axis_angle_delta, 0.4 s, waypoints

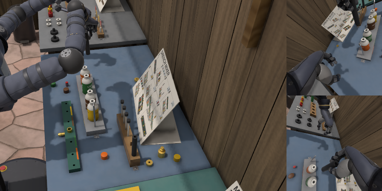R 494 165 330, 0 0 -100, 60 80 -1, 12, tips 15 29 125, 24 57 127, 6 55 125, -10 43 56, -22 42 51. L 509 405 251, -1 0 -100, -77 64 0, 35, tips 15 -22 124, 24 -72 126, 6 -72 125, -10 -40 66, -21 -39 60. Base. Camera 315 -1221 1129, 26 72 -64, 96 -29 5

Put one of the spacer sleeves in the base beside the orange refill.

right position: -1.6 8.0 -3.4; rotation: 0.05 -0.06 1.00 7.1; gripper: 0.0; thumb: 0.3 2.2 -0.7; index: -0.3 -1.4 -0.5; middle: 0.0 -0.9 -0.4; ring: 0.0 0.0 0.0; little: 0.0 0.0 0.0
left position: 0.0 0.0 0.0; rotation: -0.20 -0.07 -0.98 0.2; thumb: 0.0 0.0 0.0; index: 0.0 0.0 0.0; middle: 0.0 0.0 0.0; ring: 0.0 0.0 0.0; little: 0.0 -0.1 -0.1
base: 0.0 0.0 0.0
